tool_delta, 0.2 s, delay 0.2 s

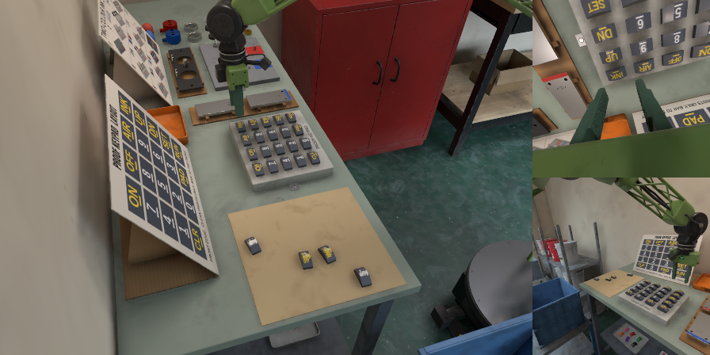R -80 661 928, 2 100 -8, 29 -8 -95, 46. Base. Camera 1613, 0 70 71, 100 0 0

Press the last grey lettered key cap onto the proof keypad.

R515520434505500500524 B500500500
